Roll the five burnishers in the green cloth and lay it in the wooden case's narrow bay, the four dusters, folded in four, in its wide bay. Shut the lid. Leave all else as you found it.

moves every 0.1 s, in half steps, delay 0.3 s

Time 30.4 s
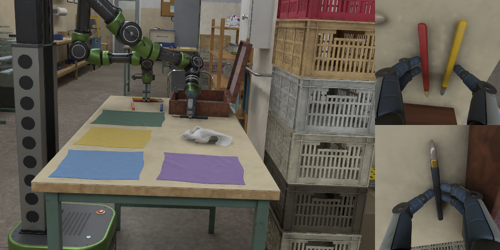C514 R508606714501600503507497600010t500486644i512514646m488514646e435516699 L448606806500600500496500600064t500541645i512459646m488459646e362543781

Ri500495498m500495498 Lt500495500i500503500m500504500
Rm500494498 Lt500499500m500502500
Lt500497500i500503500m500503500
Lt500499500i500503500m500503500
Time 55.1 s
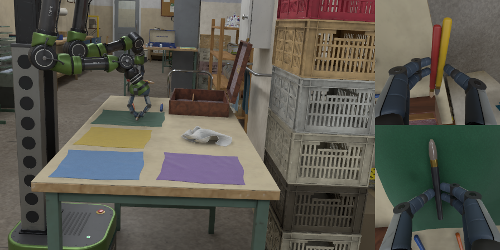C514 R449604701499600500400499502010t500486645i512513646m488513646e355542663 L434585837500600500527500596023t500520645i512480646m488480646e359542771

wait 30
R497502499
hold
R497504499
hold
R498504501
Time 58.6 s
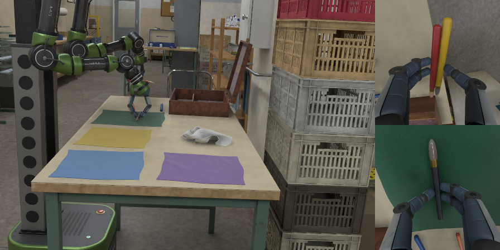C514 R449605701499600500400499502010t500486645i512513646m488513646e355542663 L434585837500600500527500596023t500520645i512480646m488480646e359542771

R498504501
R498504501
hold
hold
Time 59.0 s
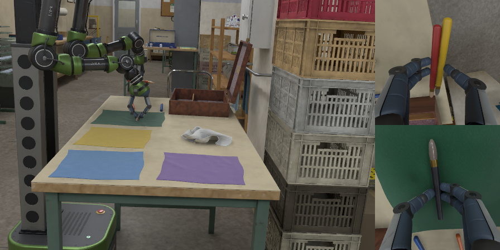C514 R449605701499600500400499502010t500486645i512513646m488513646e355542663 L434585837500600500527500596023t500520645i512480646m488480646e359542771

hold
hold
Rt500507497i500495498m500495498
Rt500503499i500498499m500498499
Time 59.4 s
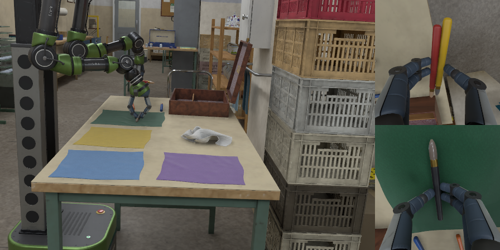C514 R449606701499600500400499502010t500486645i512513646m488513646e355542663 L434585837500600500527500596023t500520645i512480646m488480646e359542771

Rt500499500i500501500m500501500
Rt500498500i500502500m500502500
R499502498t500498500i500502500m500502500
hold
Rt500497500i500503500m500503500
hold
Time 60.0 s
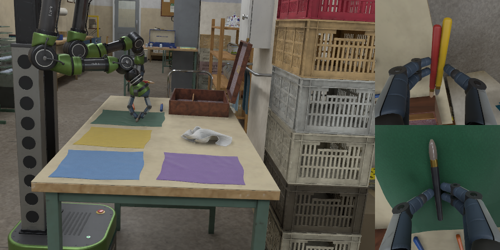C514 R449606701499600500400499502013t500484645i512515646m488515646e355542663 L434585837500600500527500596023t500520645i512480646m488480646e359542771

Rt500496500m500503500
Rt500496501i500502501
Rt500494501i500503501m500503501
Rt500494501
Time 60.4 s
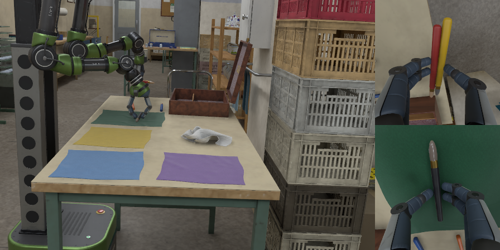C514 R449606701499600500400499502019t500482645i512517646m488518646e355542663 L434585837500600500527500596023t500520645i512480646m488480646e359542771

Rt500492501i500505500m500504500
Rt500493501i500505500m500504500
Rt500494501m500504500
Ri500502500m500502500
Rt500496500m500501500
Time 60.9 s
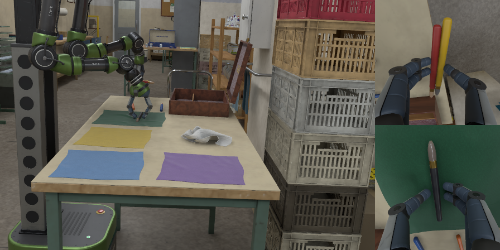C514 R449606701499600500400499502027t500476645i512521647m488520646e355542663 L434585837500600500527500596023t500520645i512480646m488480646e359542771

R498496501t500497500m500501500
R498488501i500501500
R498476501t500499500m500501500
R497466499t500502500i500502500m500502500
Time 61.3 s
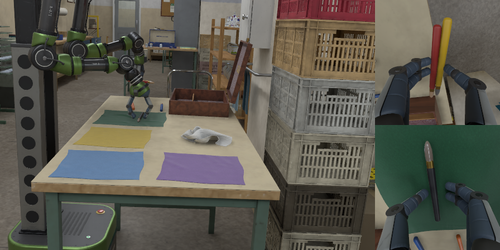C514 R449606701500600500400500502034t500472646i512523647m488523646e355542663 L434585837500600500527500596023t500520645i512480646m488480646e359542771

R497460499t500503500
R497458499t500502500m500502500
R500464500i500501500
R500472500
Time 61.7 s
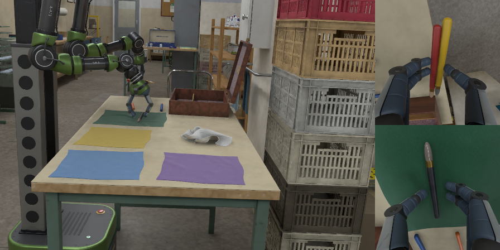C514 R449602701499600500400499502036t500472646i512525647m488525647e355541662 L434585837500600500527500596023t500520645i512480646m488480646e359542771

R498482505 Lt500492498
R494490515
R491494529500498500500
R487498542500496500500
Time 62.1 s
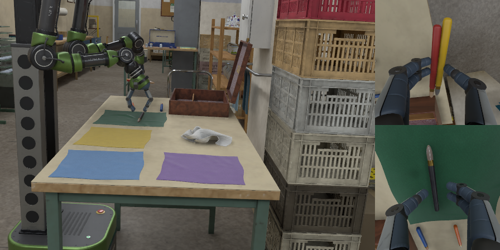C514 R449597701499600500400499502036t500473646i512526647m488526647e355541662 L434585837500600500527500596023t500520645i512480646m488480646e359542771

R482498559502494499500
R477500574502492499500
R475500587500492500500
R472500596500492500500
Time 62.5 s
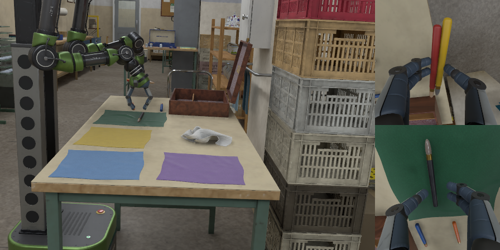C514 R448596706499600500400500501036t500473646i512526647m488526647e357542662 L434585837500600500527500596024t500521645i512480646m488480646e359542771

R470500605500490500500
R468498610502490499500
R467500613502490499500
R465498613502490499500
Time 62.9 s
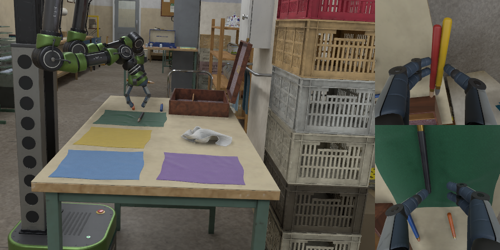C514 R444596720500600499400500496036t500473646i512526647m488526647e363543662 L434585837500600500527500596024t500521645i512480646m488480646e359542771

R466498611502490499500
R467498608500490500500 Lt500491497
R469500601501490502500
R471500594501492502500
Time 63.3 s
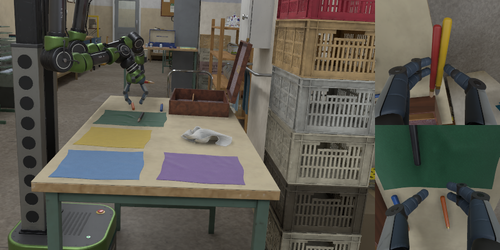C514 R439596738500600500400500491036t500473646i512526647m488526647e371544669 L434585837500600500527500596024t500521645i512480646m488480646e359542771

R475500581503492501500
R479498568502494499500
R484498546
hold
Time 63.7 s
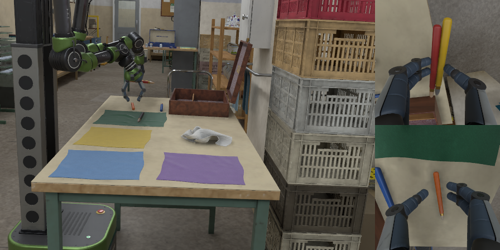C514 R435596755500600500401500485036t500473646i512526647m488526647e377544678 L434585837500600500527500596023t500520645i512480646m488480646e359542771

hold
hold
hold
hold
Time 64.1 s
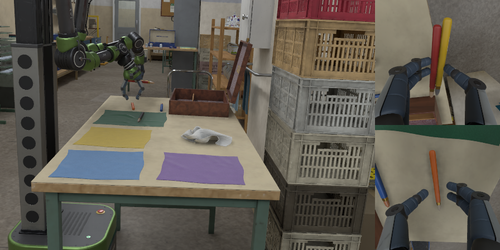C514 R433596762500600500401500483036t500473646i512526647m488526647e378543681 L434585837500600500527500596023t500520645i512480646m488480647e359542771

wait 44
R500506500
R500512500t500501500i500499500m500499500
R501520502
R501526502
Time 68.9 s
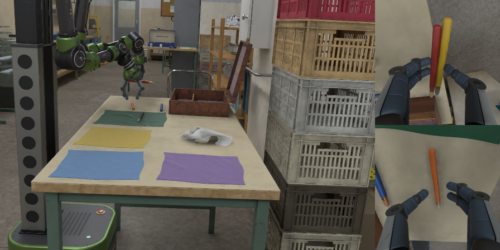C514 R433596762500600500401500483036t500473646i512526647m488526647e378543681 L434585837500600500527500596023t500520645i512480646m488480647e359542771

R501528504
R501528504t500501500i500499500
R501528502m500499500
R501526502
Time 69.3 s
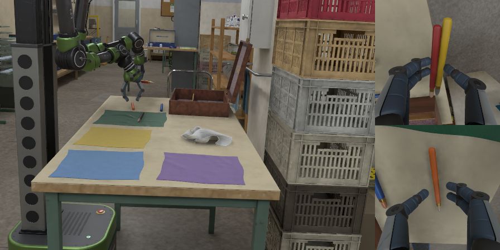C514 R433600763500600500401500483034t500474646i512525647m488525647e378543682 L434585837500600500527500596023t500520645i512480646m488480647e359542771

R500520500
R498514501
R498508501
hold
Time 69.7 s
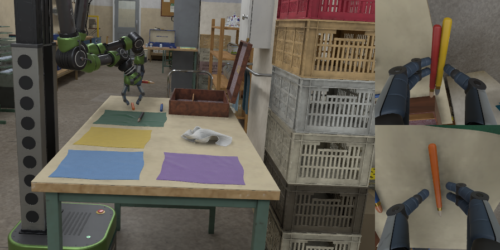C514 R434604764500600500401500483033t500475646i512524647m488525647e379543683 L434585837500600500527500596023t500520645i512480646m488480647e359542771

hold
Rt500503500i500497500m500497500
Rt500504499i500497499
Rt500502500i500498500
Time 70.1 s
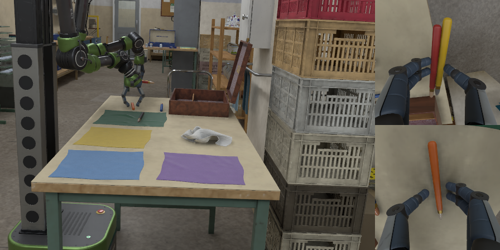C514 R434606764500600500401500483032t500475646i512524647m488524647e379543683 L434585837500600500527500596023t500520645i512480646m488480647e359542771

Rt500504499i500497499m500497499
Rt500502500i500497500m500497500
Ri500499500m500498500
Ri500499501
Rt500503500i500498500m500498500
Rt500502500m500497500
Rm500498500
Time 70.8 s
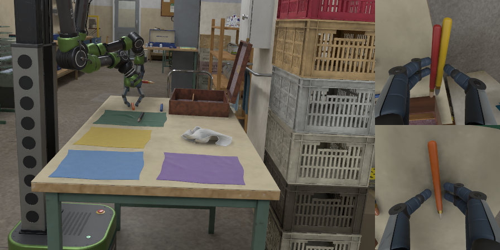C514 R434606764500600500401500483021t500481645i512519647m488519646e379543683 L434585837500600500527500596023t500520645i512480646m488480647e359542771

Rt500505499i500495499m500496499
Rt500501500i500499500m500499500
Rt500504499i500497499m500497499
Rt500499501i500501501m500501501
Rt500503500i500498500m500498500
Rt500500501i500499501m500499501
Rt500502499i500498499m500498499
Rt500506497i500495498m500495498
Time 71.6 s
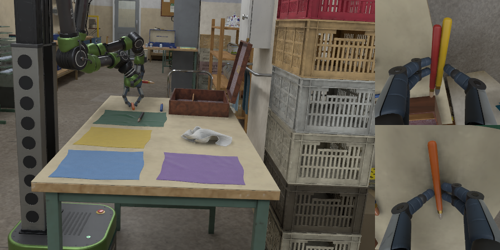C514 R434606764500600500401500483015t500484645i512516646m488516646e379543683 L434585837500600500527500596023t500520645i512480646m488480647e359542771

Rt500510496i500492497m500492497
hold
hold
Rm500493498
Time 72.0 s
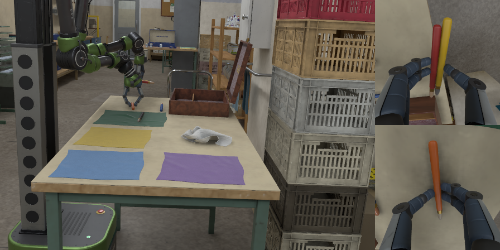C514 R434606764500600500401500483010t500487644i512514646m488514646e379543683 L434585837500600500527500596023t500520645i512480646m488480647e359542771

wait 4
R499490496
R499480496
R498470494
R500464494
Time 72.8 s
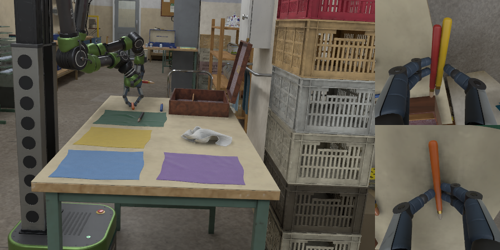C514 R434605764500600500401500483010t500487644i512514646m488514646e379543683 L434585837500600500527500596023t500520645i512480646m488480647e359542771

R499460492
R501462489
R500466487
R499476485498500501500
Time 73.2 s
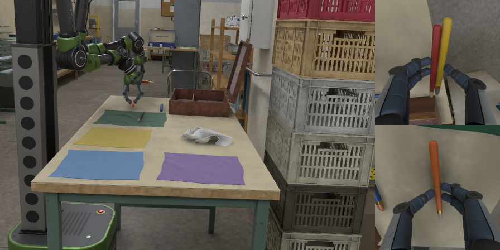C514 R434600763500600500401500483010t500487644i512514646m488514646e378543682 L434585837500600500527500596023t500520645i512480646m488480647e359542771

R502484480
R504492473
R507496458500502500500
R508498444500506500500
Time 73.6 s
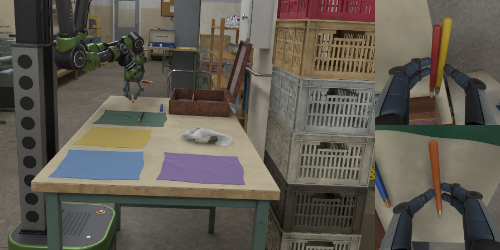C514 R434596761500600500401500483010t500487644i512514646m488514646e378543681 L434585837500600500527500596023t500520645i512480646m488480647e359542771

R511498428500508500500
R514498417500508500500
R519500407500508500500
R521500400500510500500
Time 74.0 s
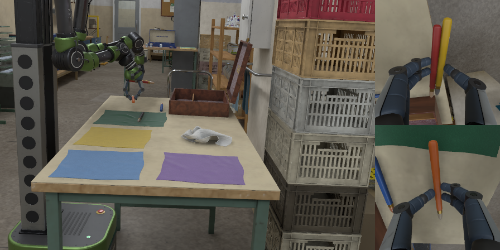C514 R436596753500600500401500486010t500487644i512514646m488514646e376544676 L434585837500600500527500596023t500520645i512480646m488480647e359542771

R521500395500510500500
R520498392500512500500
R520498392500512500500
R520498392498510501500
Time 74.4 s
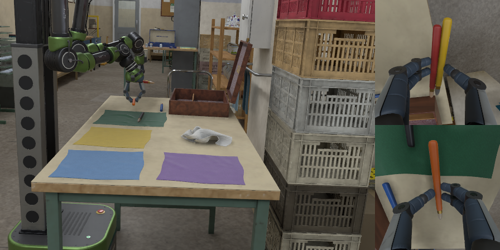C514 R439596738499600500400499491009t500487644i512514646m488514646e370544667 L434585837500600500527500596023t500520645i512480646m488480647e359542771

R518500399497510499500
R518500405499510498500
R515500414499508498500
R514498423500508500500
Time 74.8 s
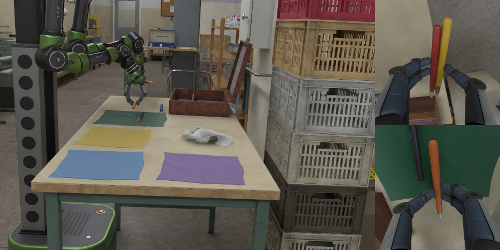C514 R442596721499600500400499497009t500487644i512514646m488514646e362543661 L434585837500600500527500596023t500520645i512480646m488480647e359542771

R511498439
R507500453
R505504466497502499500t500507498i500493498m500492497
R503508478
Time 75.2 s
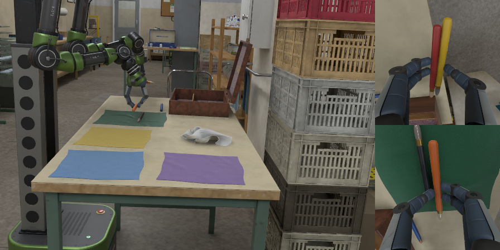C514 R445596708499600500400499501009t500487644i512514646m488514646e356541660 L434585837500600500527500596023t500520645i512480646m488480647e359542771

R500512483
R500518487
R498522488
R499524490
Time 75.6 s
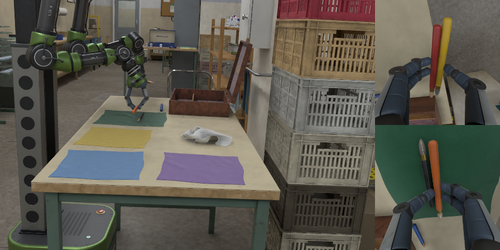C514 R446597704499600499400499502010t500487644i512514646m488513646e354541660 L434585837500600500527500596023t500520645i512480646m488480647e359542771

R497522492
R499518496
hold
R499506498
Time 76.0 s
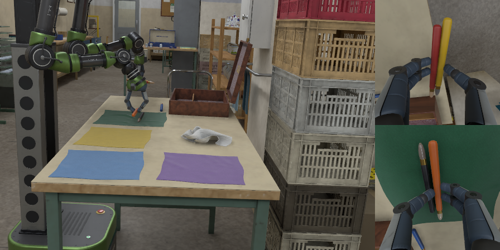C514 R446600702499600499400499502010t500487645i512514646m488513646e353541661 L434585837500600500527500596023t500520645i512480646m488480647e359542771

hold
hold
hold
hold
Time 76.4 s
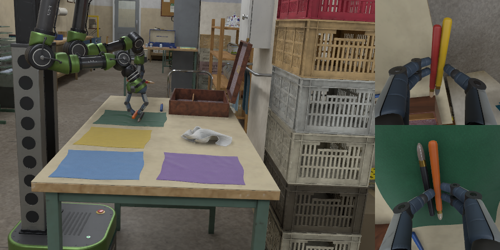C514 R446602702499600499400499502010t500487645i512514646m488513646e353541661 L434585837500600500527500596023t500520645i512480646m488480647e359542771

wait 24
R500498500
R504498501
R506498500
hold
R504500499
hold
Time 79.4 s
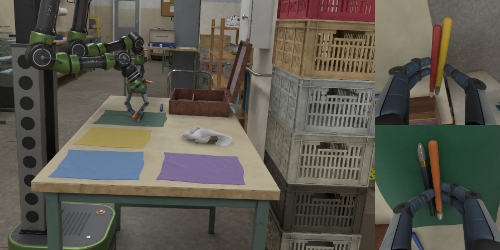C514 R446602702500600499400500502010t500487645i512514646m488513646e353541661 L434585837500600500527500596023t500520645i512480646m488480647e359542771

hold
hold
hold
hold
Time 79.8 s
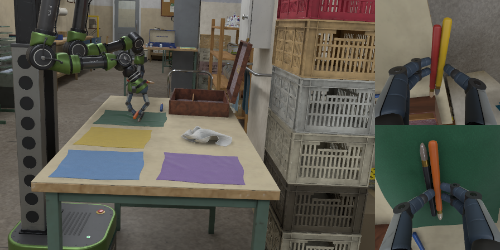C514 R447602702499600499400499502010t500487645i512514646m488513646e354541661 L434585837500600500527500596023t500520645i512480646m488480647e359542771

Rt500507498m500494498
Rt500503499i500497499m500497499
Rt500499500i500501500m500501500
Rt500498500i500502500m500502500
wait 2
Rt500499500i500501500m500501500
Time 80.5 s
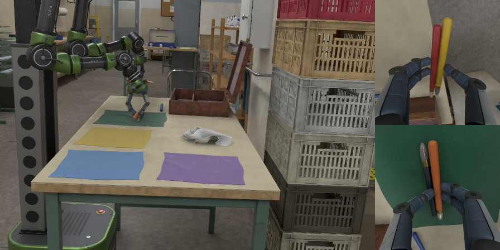C514 R447602702500600499400500502012t500485645i512514646m488514646e354541661 L434585837500600500527500596023t500520645i512480646m488480647e359542771

Rt500497500i500502500m500502500
Rt500497500i500503500m500503500
Rt500497500
Rt500497501i500503501m500503501
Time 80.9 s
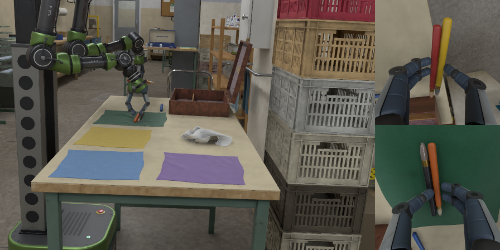C514 R447602702500600499400500502015t500484645i512516646m488516646e354541661 L434585837500600500527500596023t500520645i512480646m488480647e359542771

Rt500497501
Rt500497500i500503500m500503500
Rt500497500i500503500m500503500
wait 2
Rt500499500m500501500
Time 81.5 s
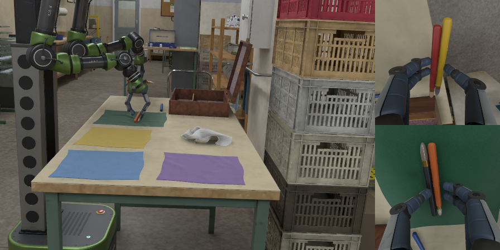C514 R447602702500600499400500502024t500479645i512520646m488520647e354541661 L434585837500600500527500596023t500520645i512480646m488480647e359542771

R498494501
R498486501t500499500i500501500m500501500
R498474501
R498464501t500499500i500501500m500501500
R497460503
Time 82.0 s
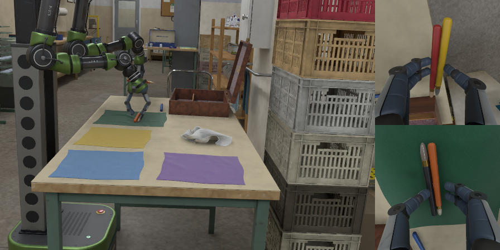C514 R447601702500600499400500502028t500477645i512522647m488522647e354541661 L434585837500600500527500596023t500520645i512480646m488480647e359542771

R497464503
R498474507
R502486512
R506494523
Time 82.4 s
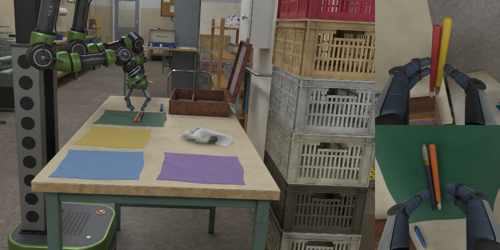C514 R447596702500600499400500502030t500476646i512523647m488523647e354541661 L434585837500600500527500596023t500520645i512480646m488480647e359542771

R510498537
R517498549502498499500
R521500561
R525500572
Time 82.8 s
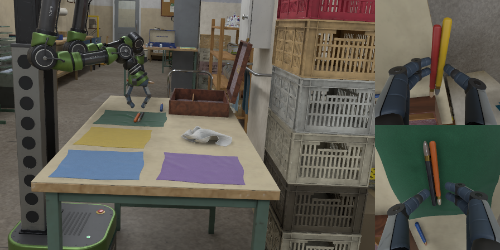C514 R448594705500600499400500502030t500476646i512523647m488523647e356542662 L434585837500600500527500596023t500520645i512480646m488480647e359542771

R527500579
R532500586
R534500592500498500500
R535500596
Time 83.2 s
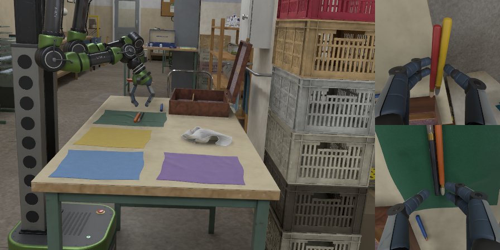C514 R452594716500600500400500501030t500476646i512523647m488523647e365543666 L434585837500600500527500596023t500520645i512480646m488480647e359542771

R536498600
R536498600502498499500
R536498600
R535500596502498499500
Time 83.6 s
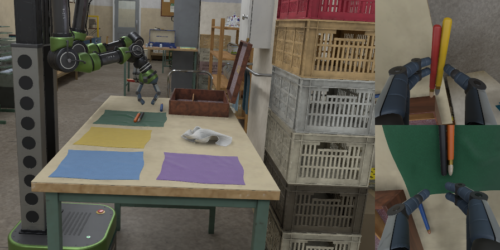C514 R458595731500600499400500500030t500476646i512523647m488523647e376544674 L434585837500600500527500596023t500520645i512480646m488480647e359542771

R534500592502498499500
R532498586
R530498581502498499500
R527498571
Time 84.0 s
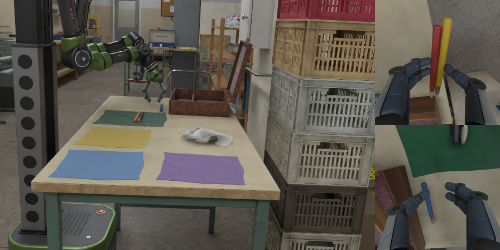C514 R464595747500600500400500499030t500476646i512523647m488523647e386542685 L434585837500600500527500596023t500520645i512480646m488480647e359542771

R523500562
R515498544
hold
hold
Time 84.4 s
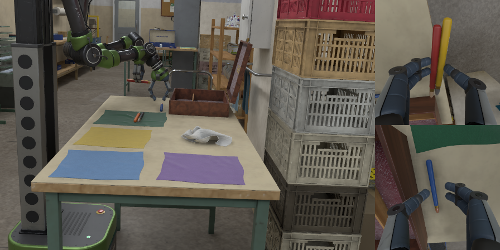C514 R469595759500600500400500499030t500476646i512523647m488523647e394539695 L434585837500600500527500596023t500520645i512480646m488480647e359542771

hold
hold
hold
hold
